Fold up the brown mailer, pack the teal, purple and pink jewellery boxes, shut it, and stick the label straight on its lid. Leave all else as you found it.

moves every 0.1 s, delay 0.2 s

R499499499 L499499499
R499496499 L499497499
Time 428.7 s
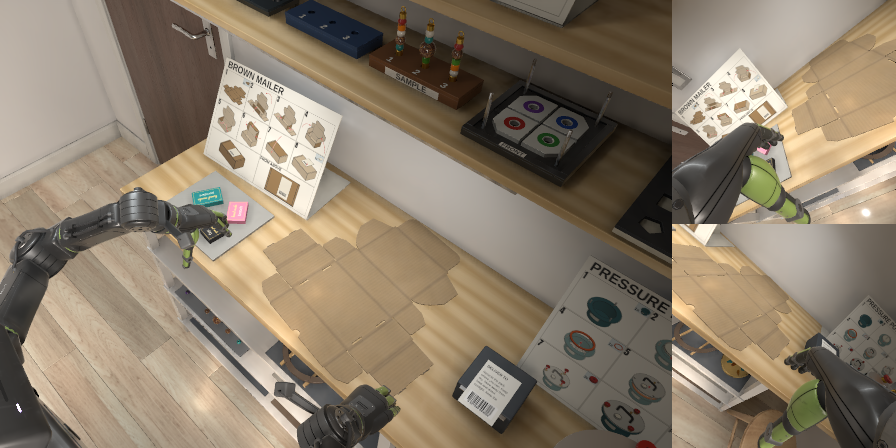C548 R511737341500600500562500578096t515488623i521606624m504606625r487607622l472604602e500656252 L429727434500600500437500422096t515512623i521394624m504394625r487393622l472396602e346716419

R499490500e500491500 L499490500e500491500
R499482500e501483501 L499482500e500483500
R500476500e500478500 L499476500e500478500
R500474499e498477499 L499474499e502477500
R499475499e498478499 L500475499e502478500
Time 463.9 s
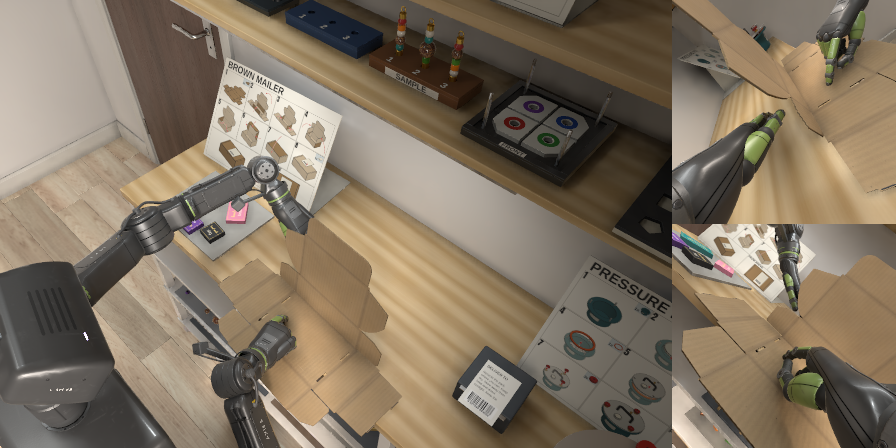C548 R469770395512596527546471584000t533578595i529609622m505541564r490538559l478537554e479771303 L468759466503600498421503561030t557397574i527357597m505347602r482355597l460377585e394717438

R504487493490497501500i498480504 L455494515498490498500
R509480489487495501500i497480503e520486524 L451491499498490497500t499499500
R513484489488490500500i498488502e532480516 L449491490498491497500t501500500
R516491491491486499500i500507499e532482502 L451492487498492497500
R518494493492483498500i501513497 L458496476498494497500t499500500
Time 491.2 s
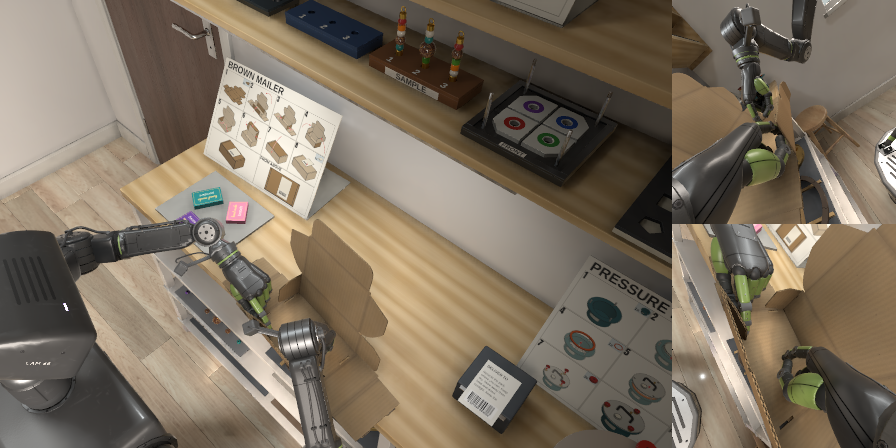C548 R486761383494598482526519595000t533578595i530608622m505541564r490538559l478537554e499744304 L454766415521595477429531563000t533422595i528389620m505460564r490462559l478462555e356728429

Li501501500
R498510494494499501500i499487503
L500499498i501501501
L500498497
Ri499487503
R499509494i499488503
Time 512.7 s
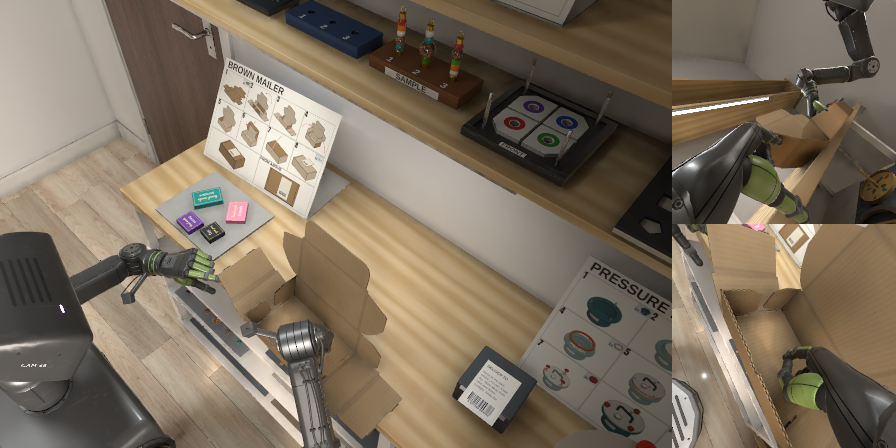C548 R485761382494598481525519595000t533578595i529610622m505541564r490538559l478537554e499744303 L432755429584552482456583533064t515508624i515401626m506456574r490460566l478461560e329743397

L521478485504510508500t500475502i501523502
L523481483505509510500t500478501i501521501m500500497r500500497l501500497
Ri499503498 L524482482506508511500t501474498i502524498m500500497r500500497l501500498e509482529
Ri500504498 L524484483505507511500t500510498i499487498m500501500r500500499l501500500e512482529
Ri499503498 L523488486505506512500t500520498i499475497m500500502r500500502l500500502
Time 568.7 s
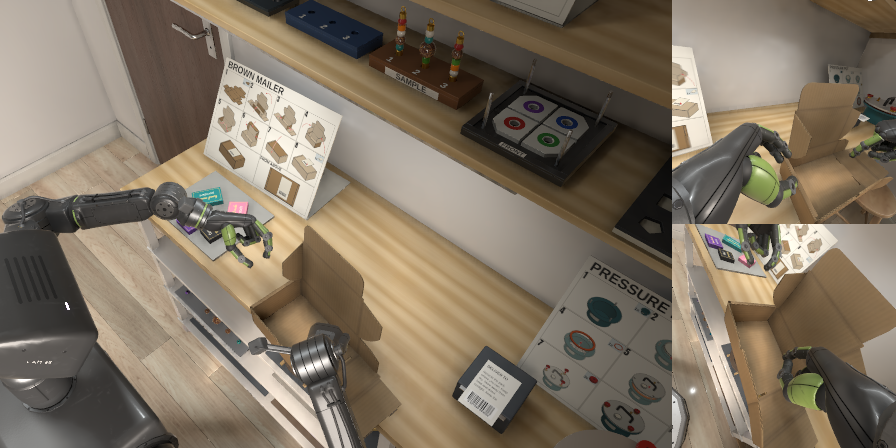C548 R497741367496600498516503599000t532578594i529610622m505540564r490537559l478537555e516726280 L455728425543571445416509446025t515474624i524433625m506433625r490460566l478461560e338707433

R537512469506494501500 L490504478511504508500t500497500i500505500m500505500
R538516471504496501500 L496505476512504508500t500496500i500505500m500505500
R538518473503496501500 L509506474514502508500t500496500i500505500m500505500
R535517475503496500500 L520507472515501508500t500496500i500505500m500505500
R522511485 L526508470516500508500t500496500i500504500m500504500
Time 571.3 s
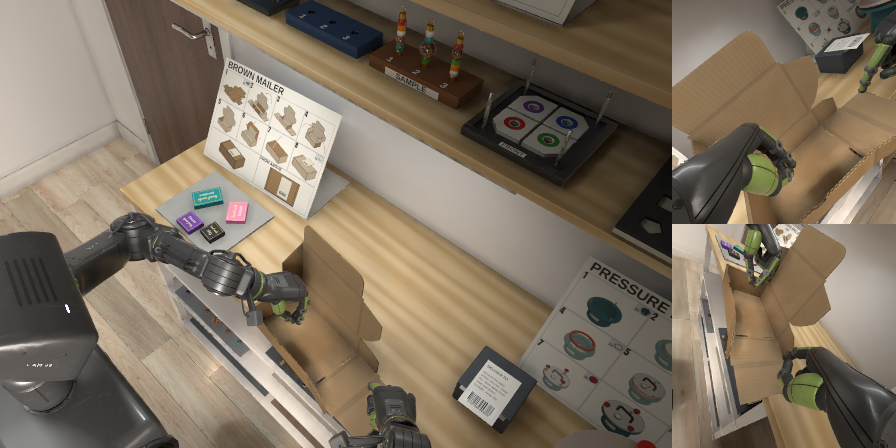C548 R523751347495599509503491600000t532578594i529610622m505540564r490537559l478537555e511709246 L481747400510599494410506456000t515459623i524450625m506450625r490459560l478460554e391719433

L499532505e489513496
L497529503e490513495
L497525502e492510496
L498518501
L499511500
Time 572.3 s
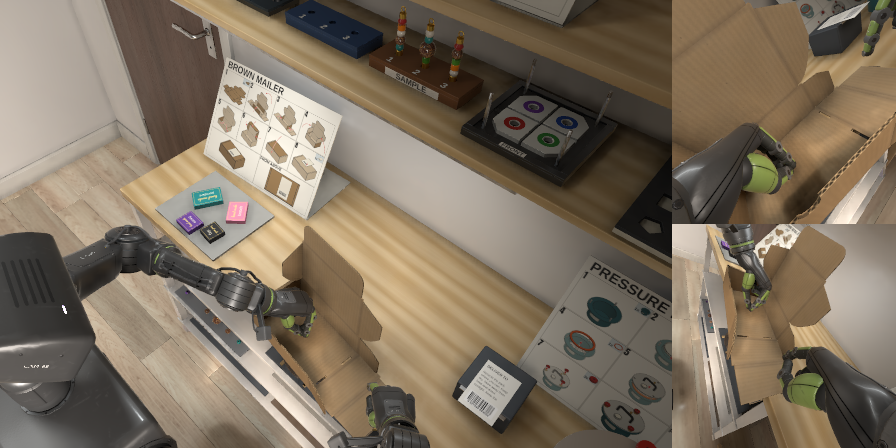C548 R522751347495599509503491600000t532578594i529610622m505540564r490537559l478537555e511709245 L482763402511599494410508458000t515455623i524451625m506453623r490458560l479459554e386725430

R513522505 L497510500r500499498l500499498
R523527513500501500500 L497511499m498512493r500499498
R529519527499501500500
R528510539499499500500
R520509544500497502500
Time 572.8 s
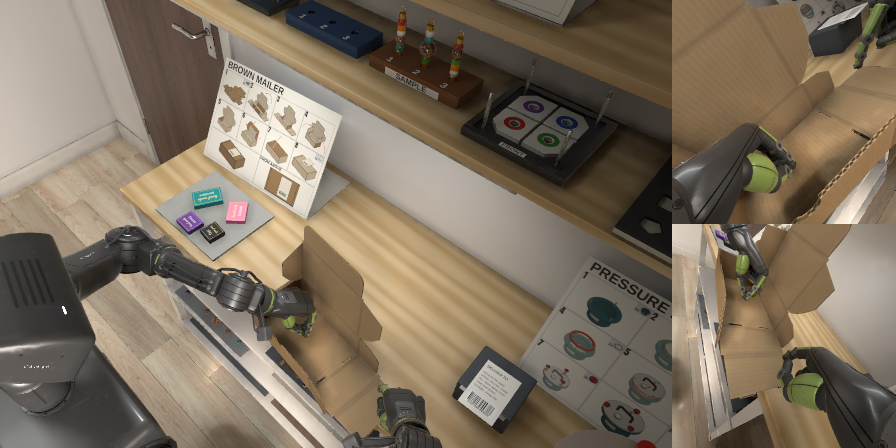C548 R533760354494599508503492600000t532578594i529610622m505540564r490537559l478537555e511719254 L482763402512599495410508458000t516455623i524451625m506453623r490457556l478458551e386725430

R507508540501495502500
R489505530501494501500
R481503513501492500500
R484502495502487501500
R488502484504485501500
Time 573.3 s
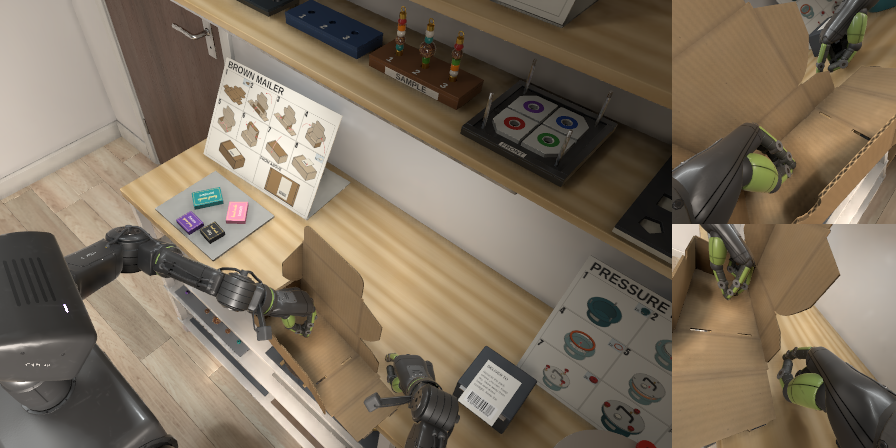C548 R531764369490599509491490599000t532578594i529610622m505540564r490537559l478537555e513728273 L482763402512599494410508458000t516455623i524451625m506453623r490457556l478458551e386725430

R487504483509486499500
R481506488513488498500i500501499
R476506494515490498500i501501499
R474505502515492497500
R474504511512491496500i501499500
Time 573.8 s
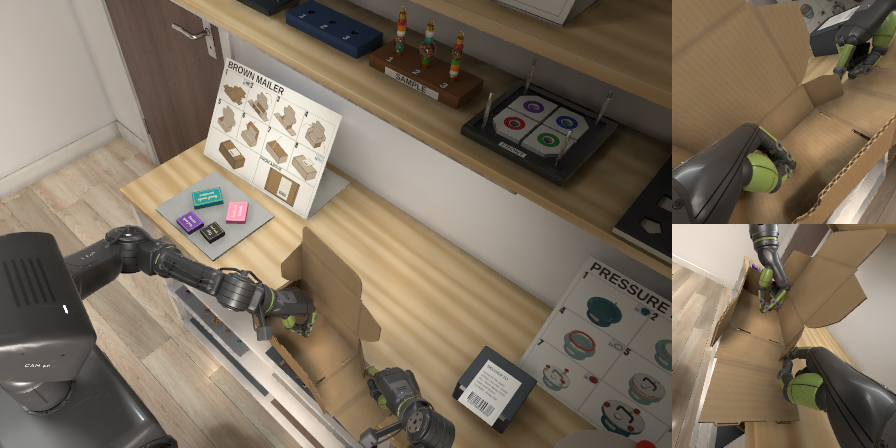C548 R522767363489596526468472591000t532578594i528611621m505540564r490537559l478537555e509730263 L482763402512599494410508458000t516455623i524451625m506453623r490457556l478458551e386725430

R476502520509491496500i501499500
R480502528509493496500i501500500
R487502529510496496500
R495502526509497497500
R501502523507498498500i501502499
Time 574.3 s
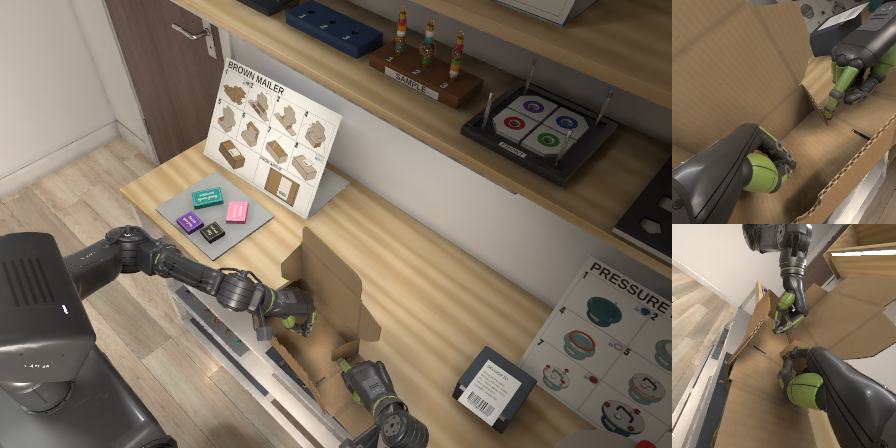C548 R512768374492591541456460580000t532578594i529609622m505540564r490537559l478537555e503738268 L482763402512599494410508458000t516455623i524451625m506453623r490457556l478458551e386725430

R503501522506499499500
R503501518505499499500
R502500510
Ri499501500
R500500500
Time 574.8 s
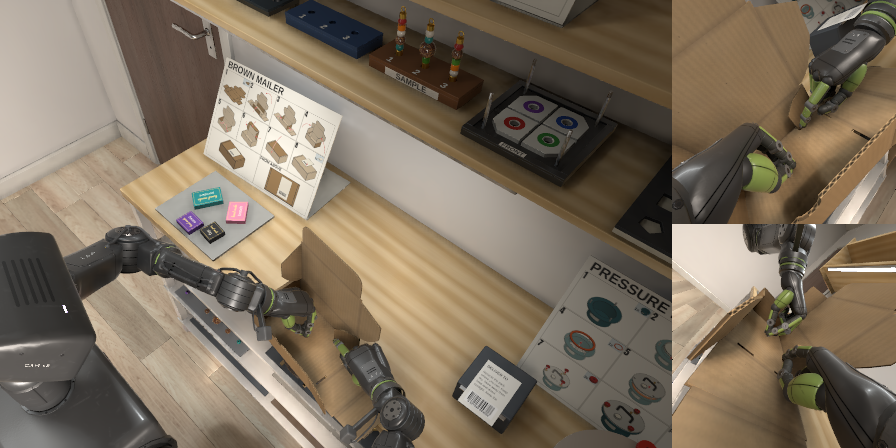C548 R513769384493586550453453574000t532578594i530610621m505540564r490537559l478537555e502742276 L482763402512599494410508458000t516455623i524451625m506453623r490457556l478458551e386725430

hold
Ri499500500
hold
hold
R501500501
Ri499499501
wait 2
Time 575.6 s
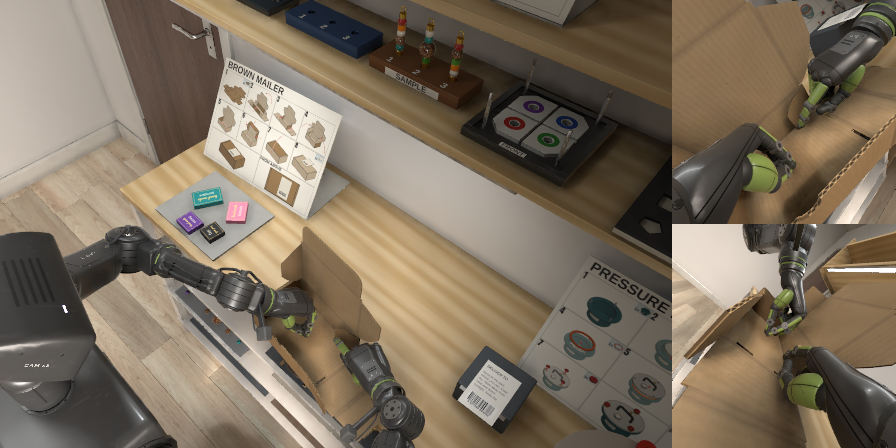C548 R513769384493586550453453575000t532578594i529611621m505540564r490537559l478537555e502742276 L482763402512599494410508458000t516455623i524451625m506453623r490457556l478458551e386725430

Ri499500500
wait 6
Ri499500499
R499499492498501501500
R497497475492502502500
R500496463488502503500i500499500
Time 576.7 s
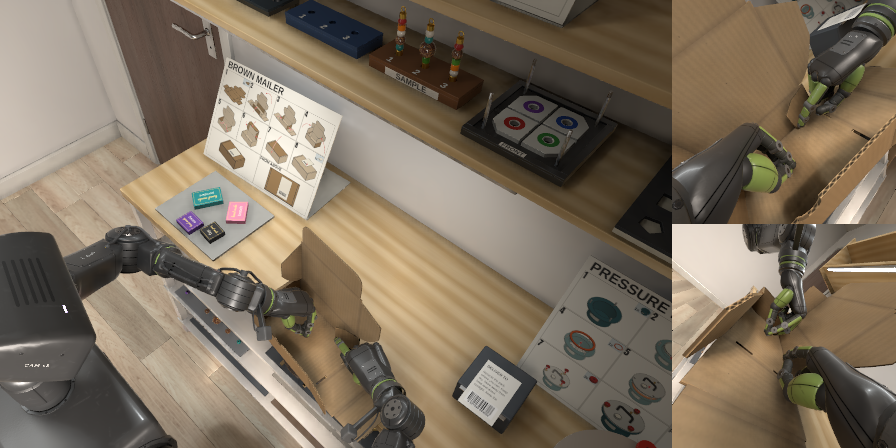C548 R513769383493587549454454575000t532578594i528610621m505540564r490537559l478537555e502742275 L482763402512599494410508458000t516455623i524451625m506453623r490457556l478458551e386725430

R511495462487501504500i500500501
R518496465489500503500i501500501
R519496467493499501500
R511498464497499500500
R500499457501500498500
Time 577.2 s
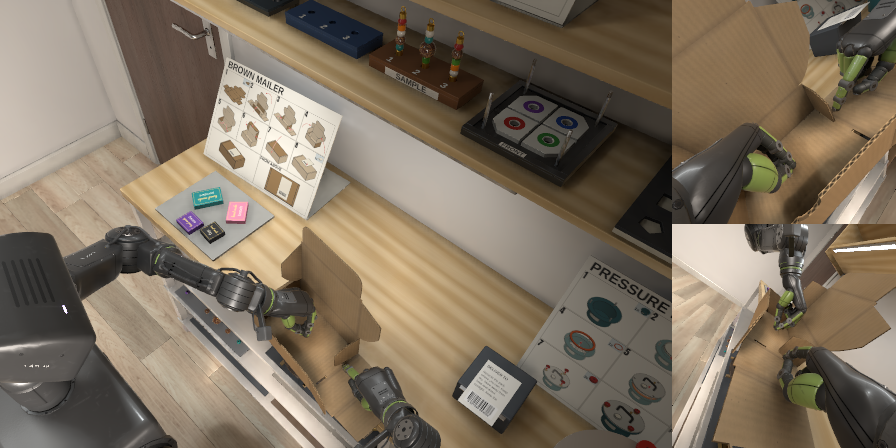C548 R519767363489594532456467584000t532578594i529610622m505540564r490537559l478537555e506732262 L482763402512599494410508458000t516455623i524451625m506453623r490457556l478458551e386725430

R488499453503501497500e485475449
R480500456503502498500e482471449
R474501462502503498500e483467455
R468503471502503498500e482470462
R465503482501503498500
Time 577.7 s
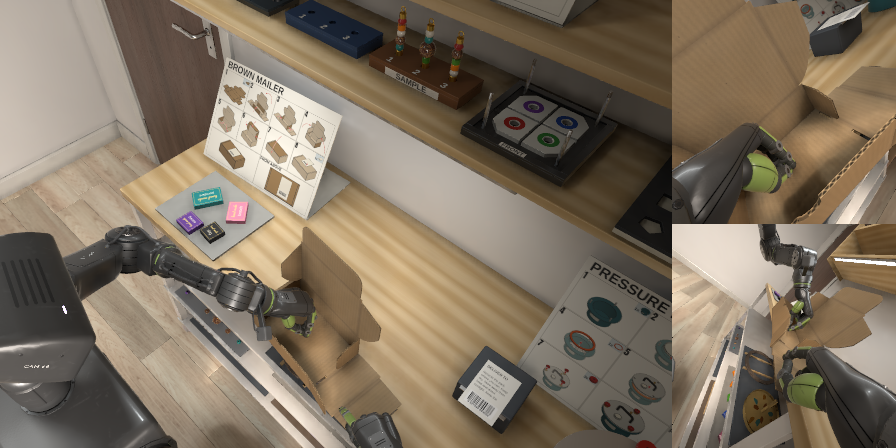C548 R511767338496593536457466584000t532578594i529610622m505540564r490537559l478537555e499718237 L482763402512599494410508458000t516455623i524451625m506453623r490457556l478458551e386725430

R469502503
R479500520
R498499523 Lt504472484
R513499520 L497511500
R521499520500498501500
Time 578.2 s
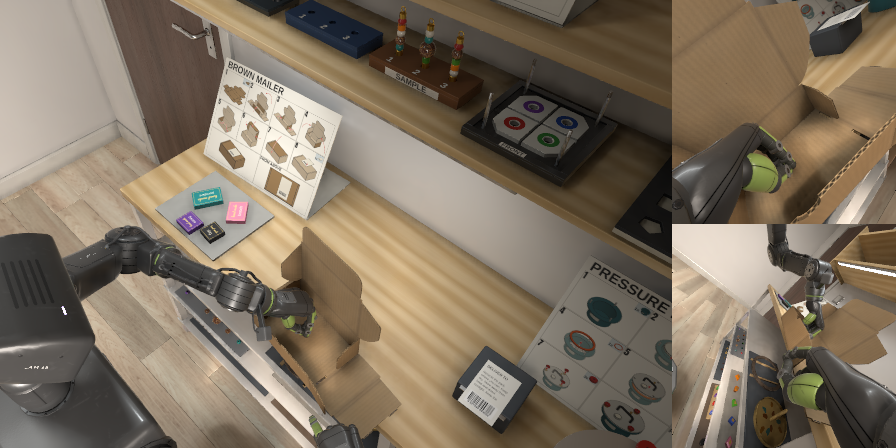C548 R501767342498593537458466584000t532578594i529610622m505540564r490537559l478537555e498715234 L482763402512599494410509458000t516455623i524451625m506453623r490457556l478458551e386726430

R523499524499496502500
R520499529498494503500
R514499532497492503500i499501499
R508498536497490503500
R500498536496490502500
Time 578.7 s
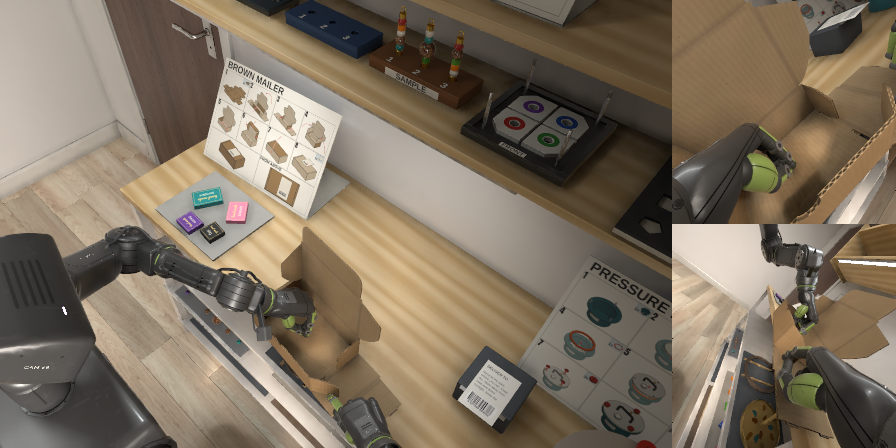C548 R511767356489594533451466580000t532578594i530609622m505540564r490537559l478537555e504727251 L482763402512599494410509458000t516455623i524451625m506453623r490457556l478458551e386726430

R488498531496493502500
R479498523496497503500i499501500
R478499514497499503500
R479499507497499502500
R479500503498499502500i500502499
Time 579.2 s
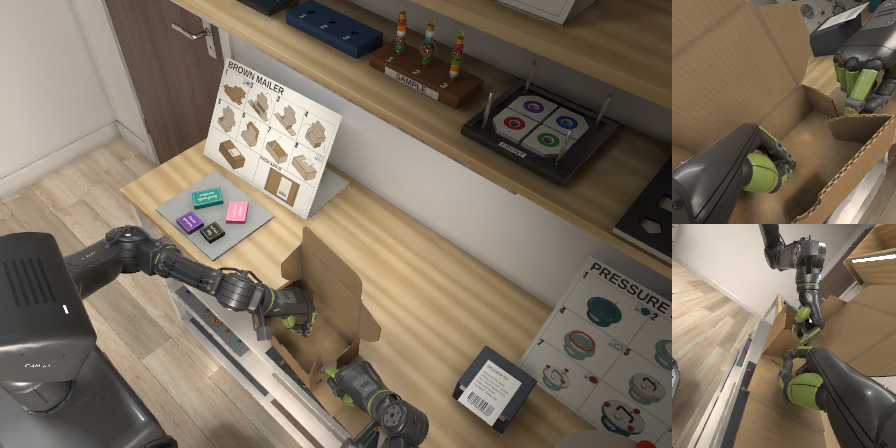C548 R503767369481595525445468578000t532578594i528609622m505540564r490537559l478537555e508734269 L482763402512599494410508458000t516455623i524451625m506453623r490457556l478458551e386726430

R482500502499499502500i501502499
R490500501
hold
Ri501501500
hold
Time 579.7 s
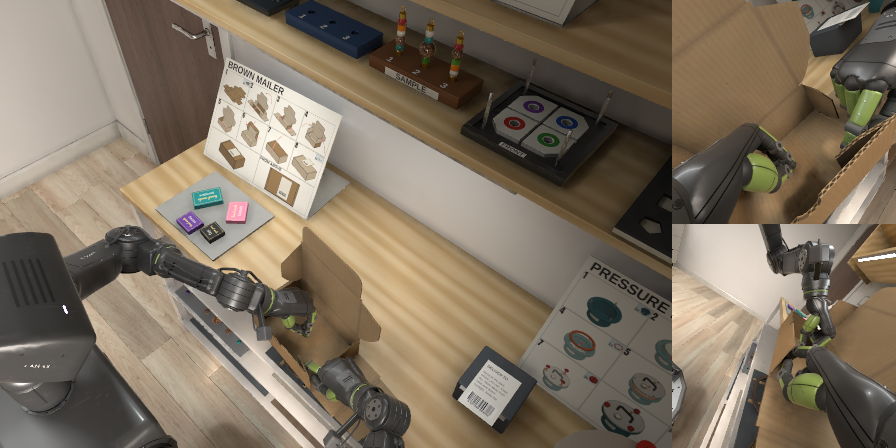C548 R497767369479595524445469578000t532578594i528610621m505540564r490537559l478537555e507735269 L482763402512599494410508458000t516455623i524451625m506453623r490457556l478458551e386726430

Ri501501500
hold
Ri501501500
hold
Ri501501499
Ri501500499
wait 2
R516499497501501498500i501500500
R532499493503502496500
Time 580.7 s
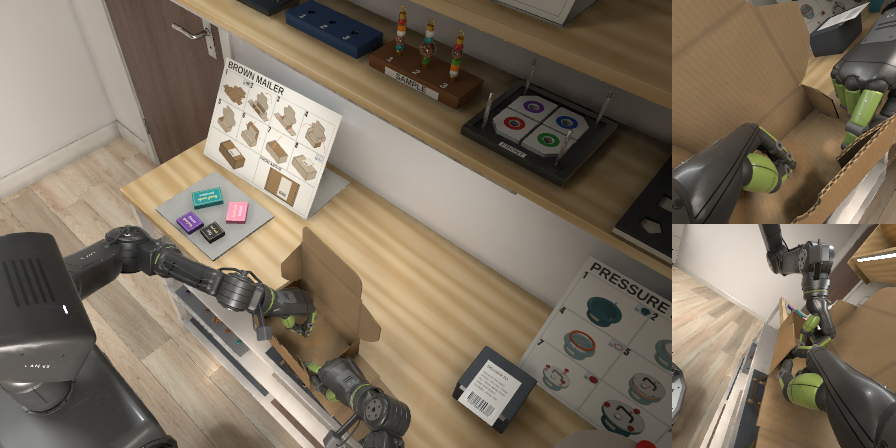C548 R497767369479595524445469578000t532578594i529611621m505540564r490537559l478537555e507735269 L482763402512599494410508458000t516455623i524451625m506453623r490457556l478458551e386726430

R534500482506505497500
R526502471508507498500i499499501e492488462
R517503464510511498500
R507503462511514500500
R503502464511515501500
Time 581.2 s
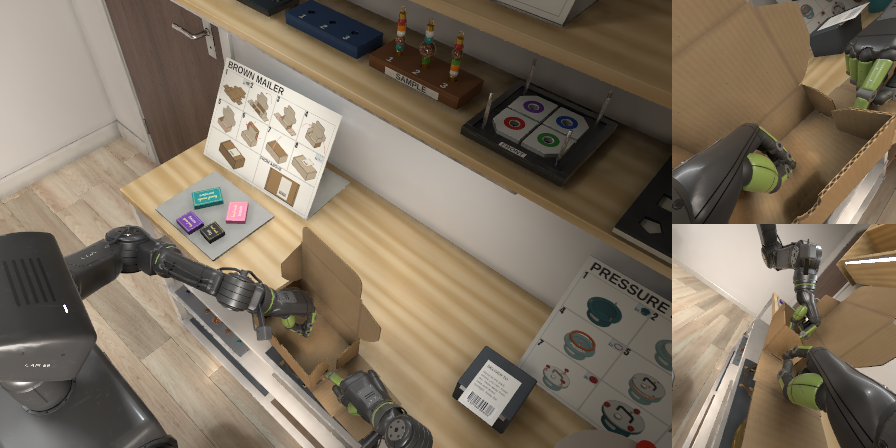C548 R511767360486593535451463579000t532578594i529610621m505540564r490537559l478537555e504729254 L482763402512599494410508458000t516455623i524451625m506453623r490457556l478458551e386725430

R502502468512514502500
R501502471512514502500
R498502472512514501500
R494502474512515501500
R490502476511515501500
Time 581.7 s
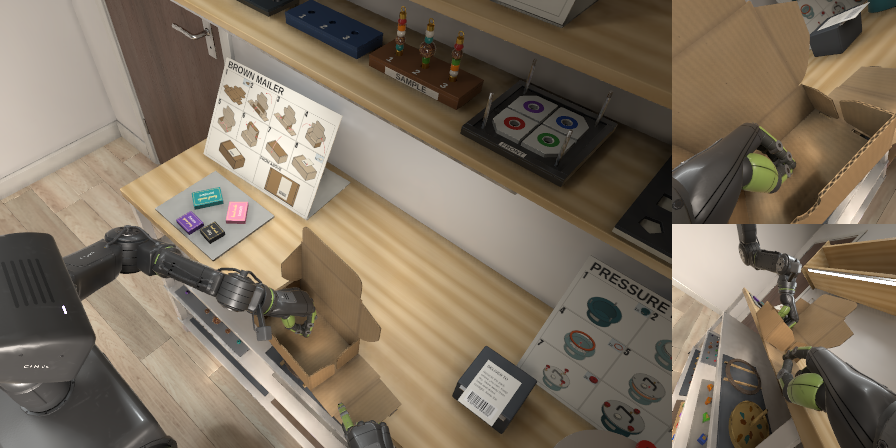C548 R513768342497582556473445579000t532578594i529610622m505540564r490537559l478537555e483729233 L482763402512599494410508458000t516455623i524451625m506453623r490457556l478458551e386725430

R488502477511515500500
R489502479510514500500
R494502488506509500500
R498501497
hold
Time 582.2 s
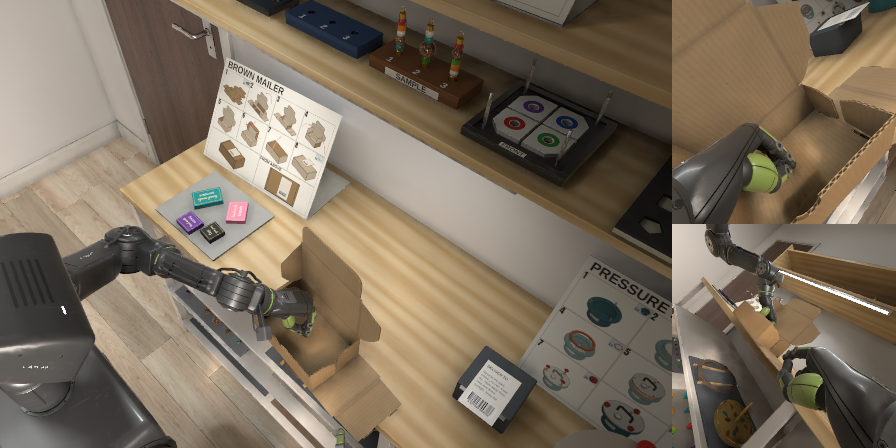C548 R509768329514570570493430571000t532578594i529610622m505540564r490537559l478537555e453736230 L482763402512599494410509458000t516455623i524451625m506453623r490457556l478458551e386725430

hold
hold
hold
R500500503
hold
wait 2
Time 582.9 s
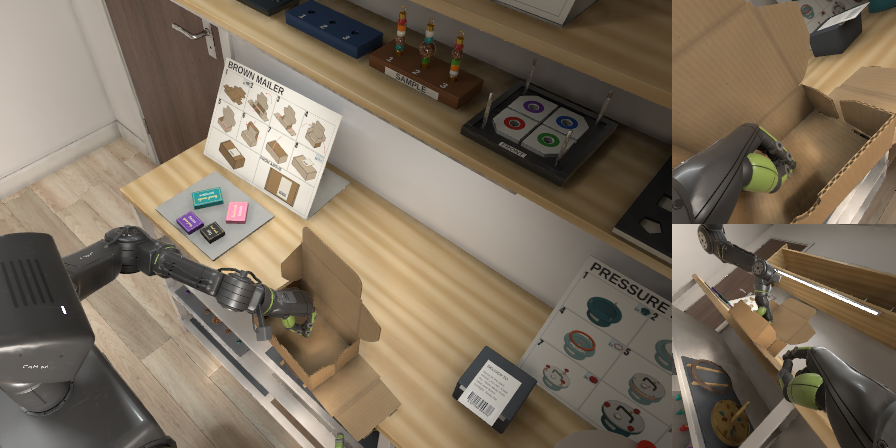C548 R509769329514569571494429570000t532578594i529610622m505540564r490537559l478537555e452736230 L482763402512599494410509458000t516455623i524451625m506453623r490457556l478458551e386725430

Rt500499502
Rt499485515i496499501m500500501r500501500
Rt494456530i491498501m501501505r500501501l501500501
Rt489429528i490497502m501501506r500501503l501501503
Rt487432515i492497502m501502508r500502506
R501499501t488451500i495497501m500503506l501500502
Rt492475495m500502504l500500502
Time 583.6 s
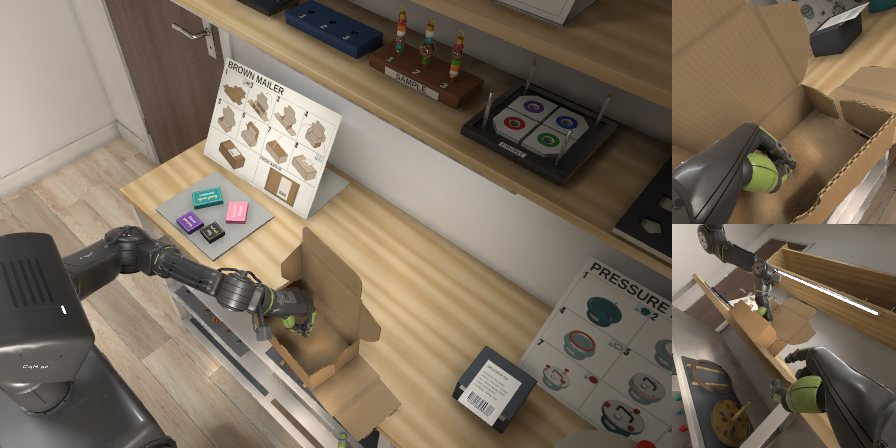C548 R509769329514569571494429570035t525525627i519608623m506541569r490538561l479538556e452736230 L482763402512599494410509458000t516455623i524451625m506453623r490457556l478458551e386725430

Rt496489497 Lt503473484m498511494
Rr500501501 Li496514493m497511494
Rl500501501
Li497516492m497511494
R500501502501500500500
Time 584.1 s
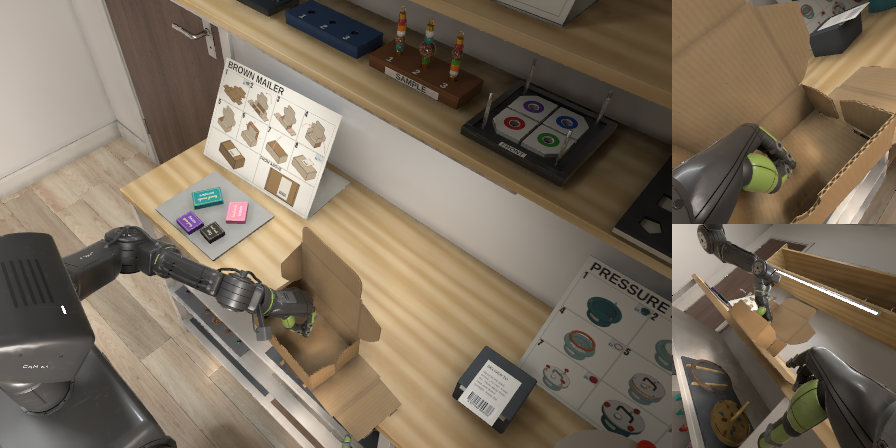C548 R509769329514569571494429570070t515488623i516604624m506543574r490540566l478538559e453736230 L482763402512599494410509458000t516456623i519449625m507454622r490457556l478458551e386726430

R497513503504500499500
R494527505507500498500l501500500 Lt504470484i498518491
R495533508510500498500e486526528 Lm498510494
R499530511511500498500e493525531 L497511500499500502500i497517492
R509522517513500497500e502526537
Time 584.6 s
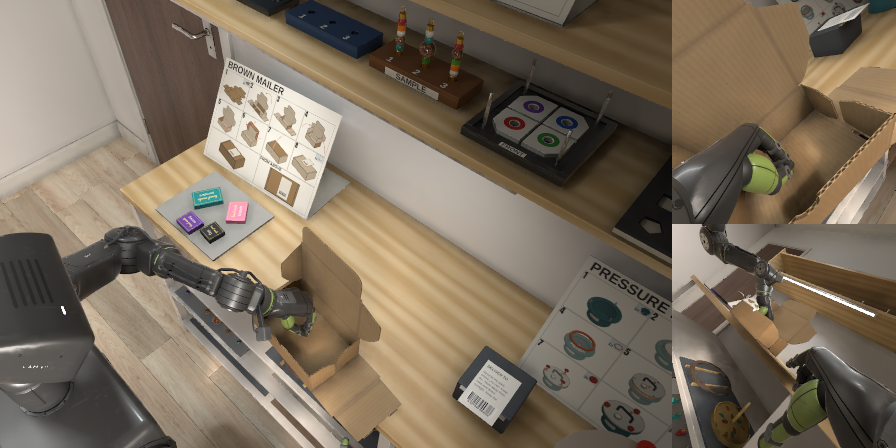C548 R507778330516561577492423563070t515488623i516604624m506543574r490541566l479539560e447744239 L482763402512599494410509458000t516456623i523451625m507454622r490457556l478458551e386726430

R518511524516501497500e512525541 Lt504473485i495515493m499510494
R517494519512498499500e517515525 L498511499
R509478509504494500500e517501501
R504469503500491500500e518492487 Li495515492
R501467504499490500500t500501501i500501500
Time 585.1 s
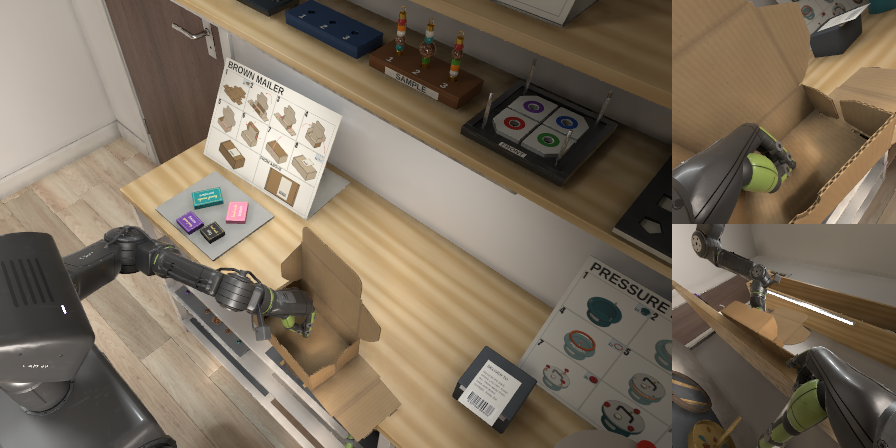C548 R513780339516543589489411545070t515488623i516603625m506543574r490541566l479539559e452754252 L482763402513599494410509458000t516453622i523451625m506455622r490457556l478458551e386726430

R500466506498489499500
R499467509497488499500t500503501i499500500 Lt502479489i495511495m499507496r499499498l500499498
R496468512496488499500 Lt502483491i495509496m499505497
R492470515494488498500t500503501i499499500e530487490 Lt503474485i494513493m499509494l500500499
R490472518493488497500t500505501i500496501m500500499e533485492
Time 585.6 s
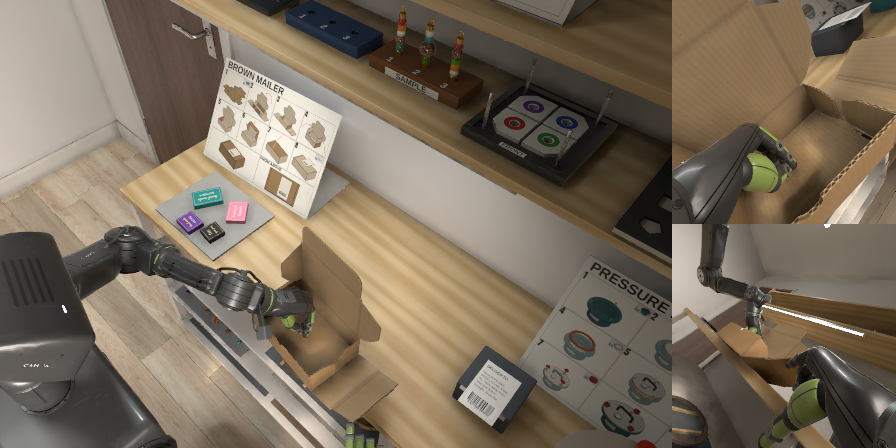C548 R512761343496547588477414545066t515491624i515601625m506543574r490541566l479539559e465748246 L482763403512599494410509458000t516453622i524452625m505455622r490456555l478457550e386726430

R490473519493488497500t500511502i501490502m500500497r500500498l500500498e534485496 Li495515493r500500501
R488476520492490497500t500521503i501481503r500500497l500500497 Ll501501501
R485480522490492496500t500526502i501476501m500500497r500500497l501500497 Li495514493
R483482525489492496500t501526500i502476499m500500497r500500497l501501497
R484482525489492496500t501520498i502482497m500500497r500500497 Lt504476487i495512494m499509495r500500499
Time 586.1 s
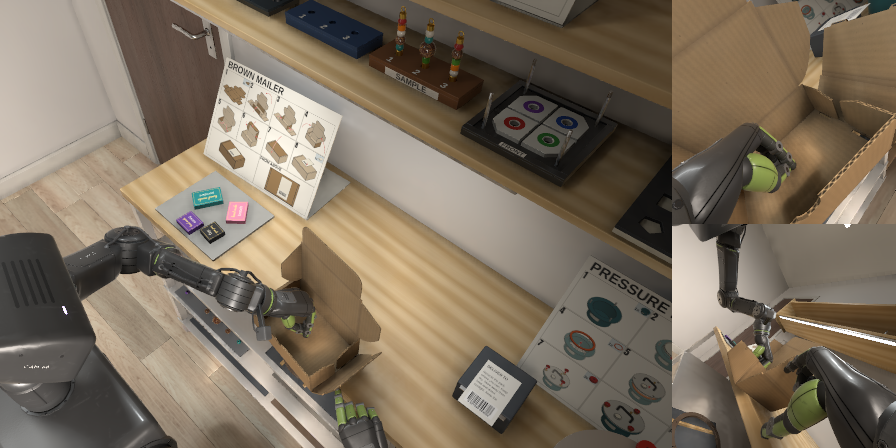C548 R505748353483561578462423552035t515511627i515579628m506543571r490540563l479539557e483740244 L482763403513599494410509458000t515452621i524453624m505456622r490456556l478458550e386726430

R487485523488493496500t500486497i499518497m500499503r500500502l500500503 Lt501485492i496507497m499505498r500499498l500499499
R489489523486494496500t499490499i497521499m500500505r500499503l500500503e540477518 Lt500493496i498503499m499501500l500499498
R492493523485495495500t499492498i497516498e537479522 Lt499502499i501500500m500497502r500499498
R494496523486497494500t500500499i499506498r500500502l500500502e530485526 Lt499506501i501497501m502495503r500500499l500500501
R494499522488498493500t500491499i500513498e523491527 Li501497501m501495503r500501502l501501503
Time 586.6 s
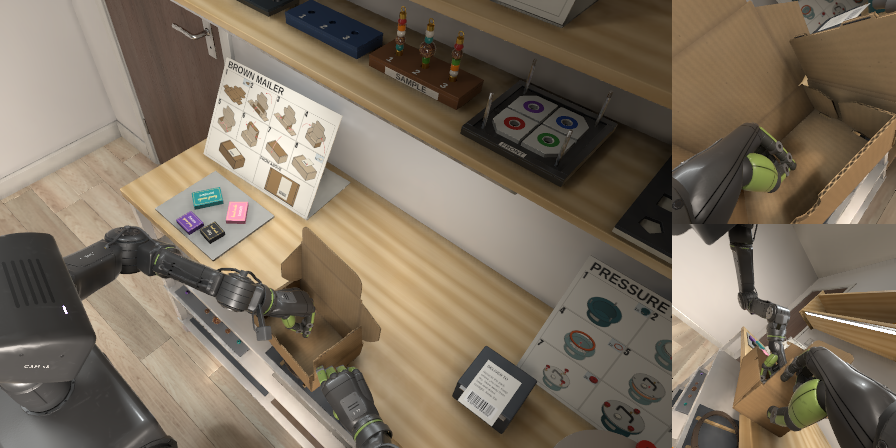C548 R498742364479577560451439562032t515515625i515582626m506543573r490540564l479539558e504729253 L482763402512599494410509458000t514452621i524453624m503456622r490456554l478457549e386726430

R495502521488499492500t500496500i500509500 Lt498504501r500502504l501502504
R497505520489500492500t500495500i500510500 Li501497501m499494503r500502505l501502504
R499508519491501492500t500502500i500499501 Lt497504500i502496501
R500510516492501493500t500506500i501492501 Lt497505500
R500511514493500495500t500515498i501481500m500500498r500500498l500500498 Lm499494504r500500501l501500501
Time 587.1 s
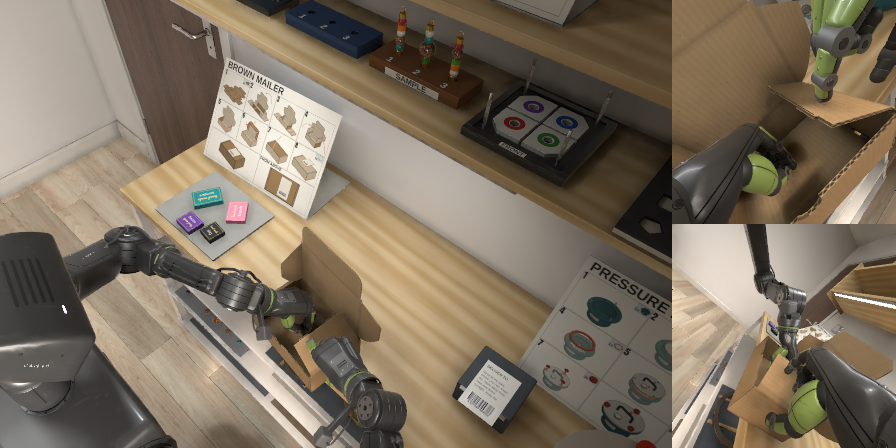C548 R496745375491591539442463573041t515510624i515591624m506543574r490540566l479539560e513726269 L482763403512599494410509458000t515454621i525452624m504455622r490458559l478460554e386725430

R501510510495500497500t501523496i502473498m500500497r500500497 Li502496502
R502509506496500499500t502528493i503469494m500500497l501500497
R502508504497499500500t502528492i503472492m500500497r500500497 Lt497505501i502495502m499493504
R501510506498499500500t501519495i502488496m500500497r500500497l501501498
R500510507500499503500t499510498i500502501m500500497l500500498 Li503494502
